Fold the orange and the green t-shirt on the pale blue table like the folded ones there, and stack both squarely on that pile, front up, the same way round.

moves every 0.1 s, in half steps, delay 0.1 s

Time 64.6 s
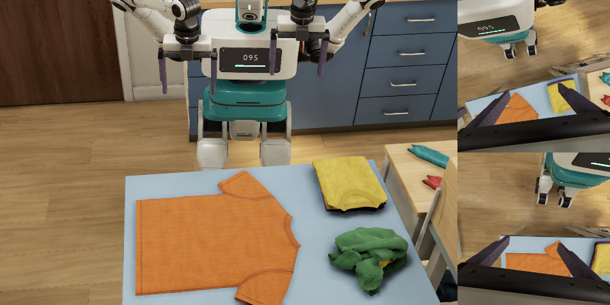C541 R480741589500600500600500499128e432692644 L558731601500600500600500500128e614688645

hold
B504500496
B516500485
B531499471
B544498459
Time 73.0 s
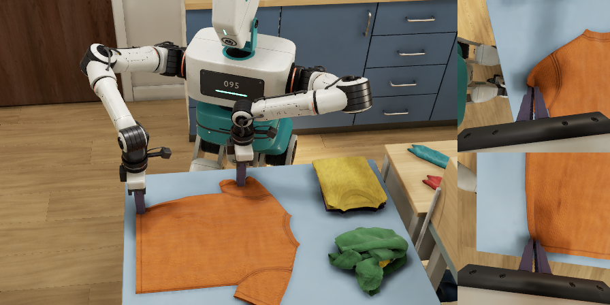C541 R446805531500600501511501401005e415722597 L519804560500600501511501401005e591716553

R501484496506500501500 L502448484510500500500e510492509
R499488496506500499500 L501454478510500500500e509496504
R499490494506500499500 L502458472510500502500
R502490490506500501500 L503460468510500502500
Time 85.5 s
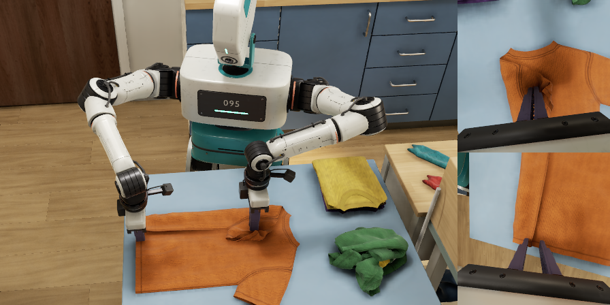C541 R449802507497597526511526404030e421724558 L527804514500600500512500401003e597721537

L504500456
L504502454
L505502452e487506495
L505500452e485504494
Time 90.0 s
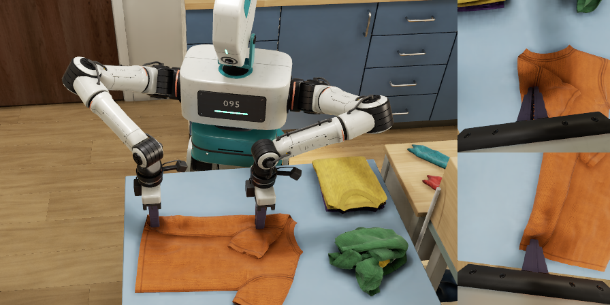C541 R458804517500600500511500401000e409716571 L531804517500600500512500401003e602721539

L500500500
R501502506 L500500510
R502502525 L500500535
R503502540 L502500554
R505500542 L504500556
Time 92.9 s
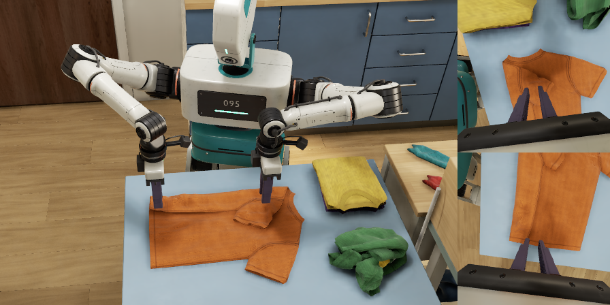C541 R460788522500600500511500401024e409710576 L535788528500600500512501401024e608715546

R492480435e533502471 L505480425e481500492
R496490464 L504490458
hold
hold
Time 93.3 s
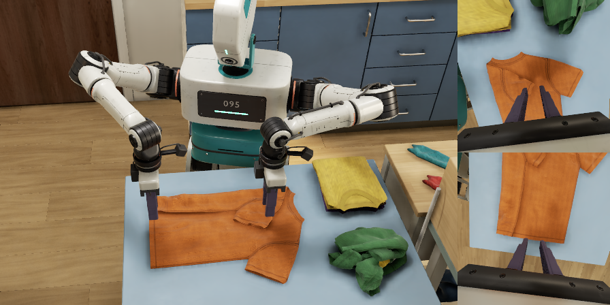C541 R459784510500600501511501401032e415711570 L536784513500600500512500401032e605715544

hold
R501512476 L502510464500510500500
R504522454 L504520429500522500500
R506526448 L506528419502526500500
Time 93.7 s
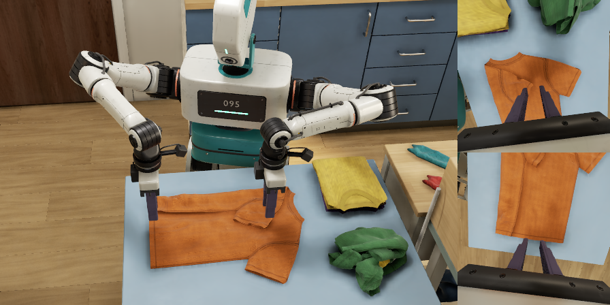C541 R459784508500600500511500401032e416711569 L536784511500600499508499400032e604716543

R505524452 L507524426500526500500e476522478
R504524456 L505522431498524500500e475516482
R503526460 L505524435498524500500
R502526464 L505528444498526500500
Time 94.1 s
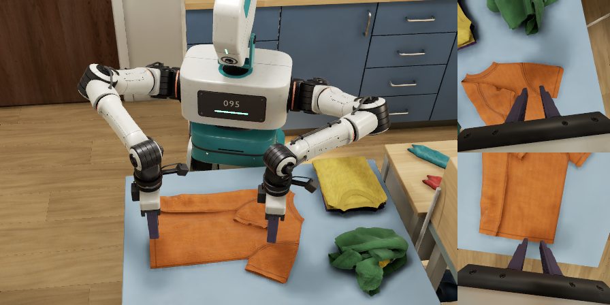C541 R460790497500600501511501401032e422716561 L538790494500600501489501401032e599722537

R504524466 L503526449498526500500
R505524470 L504524456498524502500
R504526474 L503524460498524502500
R501526478 L504526464498518500500
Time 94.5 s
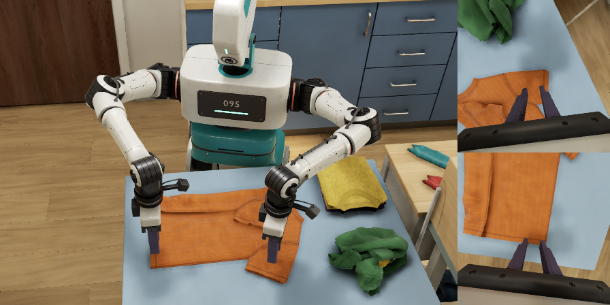C541 R461796490500600500511500401032e427721556 L539796483500600501470501405032e594728533

R501526480 L503528470500510500500
R502526484 L501526478500506500500
R503524488 L502522484498504500500
R501520494 L500518492e496502499
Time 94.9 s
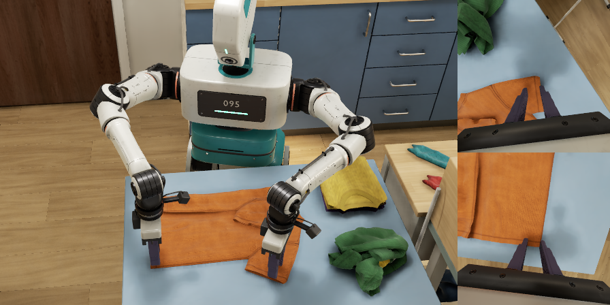C541 R461802485500600500511500401032e430726553 L540802476500600501460501408032e590732531

R498514498 L501514496
R500510500 L500510500
R500508500 L500510500
R500506500
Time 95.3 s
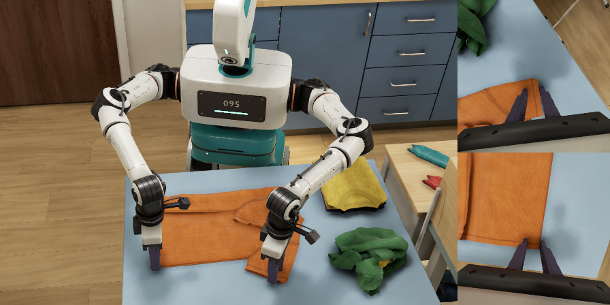C541 R461805484500600500511500401032e430728552 L540805475500600500460500408032e590733530

hold
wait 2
R500504500500500500496 L500504500500500500496
R500504502 L502504502
R499504504500500500493 L502504502500500500492
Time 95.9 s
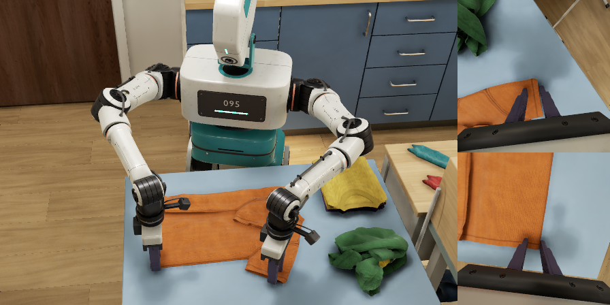C541 R461805484500600500511500401030e430728552 L540805475500600500460500408032e590733530

R499504504 L501504504
R499504504500500500496 L503504505500500500490
R499504506 L503504505
R499504504500500500497 L501504504500500500496
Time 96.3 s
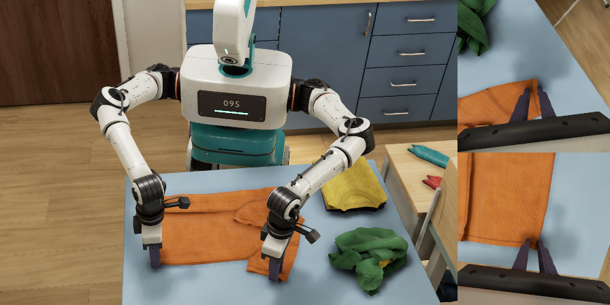C541 R461805485500600500511500401021e429728552 L540805475500600499460500409022e591733531

R499504504 L501504504
R499504504500500500496 L503504505502500500496
R499504506
R499504506500500500493 L503504505500500500493
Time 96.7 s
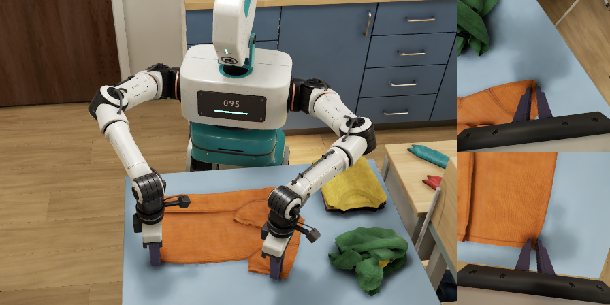C541 R461805486500600499511499401014e428727553 L540805476500600500459500409014e592733531

R498504508502500500493e499492504 L503504507500500500493
R500504508 L505504507
R501504506 L503504507
hold
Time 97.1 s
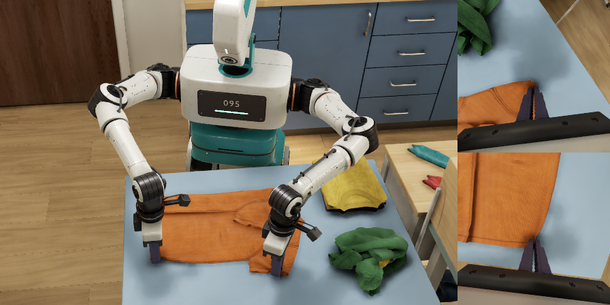C541 R461805487500600500511500401006e428726554 L541805478500600500459500409005e593733531

hold
R500504502
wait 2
R500492502494500499500 L501478504498492500500
R499482504490500498500 L501452506494484499500
R499476506488500499500 L499440512492480500500
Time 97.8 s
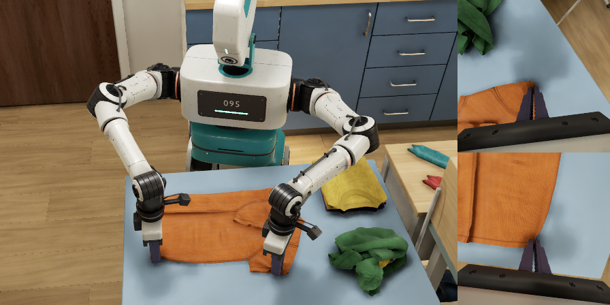C541 R461805488500600498511498401006e427725555 L541804478500600499462499408005e594732532

R498478508488500499500 L497446520492480500500e514462518
R498480510488500497500 L496450526492482498500e514460522
R497482512488500497500 L497452532492482498500
R499484514488500499500 L496456536492480500500
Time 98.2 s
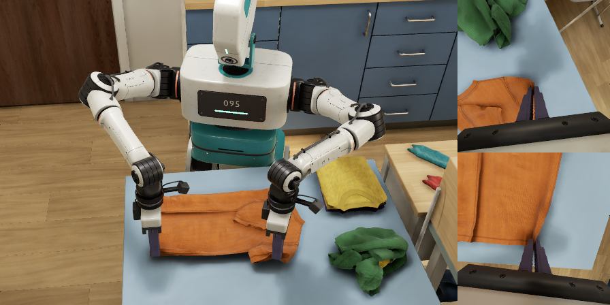C541 R460800489501599489511489401006e421720560 L540791482501600493475493403005e597724536

R501484515488500499500 L495460540494480501500
R498486516488500499500 L496464546494482499500
R496488518488500497500 L494468552494482499500
R497490520488500497500 L493474556492482498500e511468525
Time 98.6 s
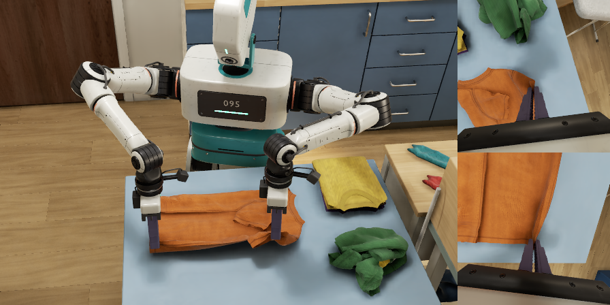C541 R460797493502598479511479403005e415716566 L539782491503599487490487401005e601718540

R497492522490500500500 L493480556492482498500e509468525
R497494524490500500500 L495484558494482501500e509474523
R499496522488500497500 L494490560494480501500
R499498522488500497500e469504528 L494496562494480499500
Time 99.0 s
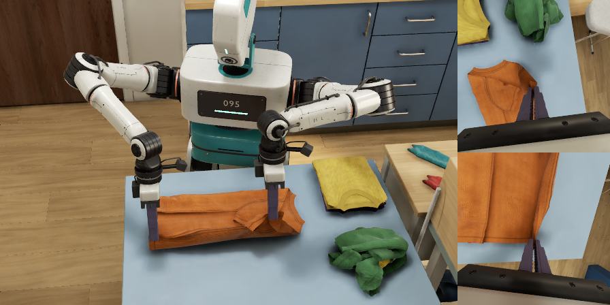C541 R459795497503596471511471405005e410713573 L538777503506598481503481402005e603711546

R497500522488500499500e470510524 L492500560494482499500
R497502522488500499500 L493506558494482499500
R497502522488500499500 L493514558494482501500
R497506520490500500500 L493520556492482500500
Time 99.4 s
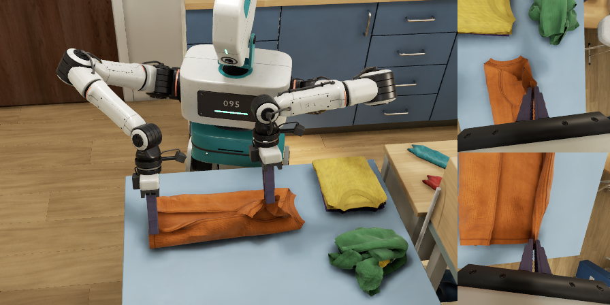C541 R459794502504592462510461408005e403714579 L536777517510597477517475405005e603706549

R498508518490500500500e475514519 L494524552492482498500
R498510518488500497500e471522518 L493530548494480499500e474478506
R498514518488500497500e474522517 L494536544494480501500e470480503
R499514514488500499500e478522514 L497540538494482501500e467484501
